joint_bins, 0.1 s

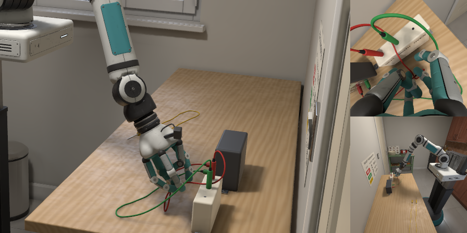R joints 30 55 100 116 15 38, 649 -275 78, 56 -5 -83, -83 1 -56, 30, tips 0 29 100, 33 -11 147, 11 17 146, -12 17 147, -33 -11 147. Torso joints 857. Camera 904 -1525 658, -21 93 -31, 97 24 6

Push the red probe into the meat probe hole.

126 126 128 122 124 122 49 128 128 128 128 128 128 128 128 128 128 128 128 128 128 128 128
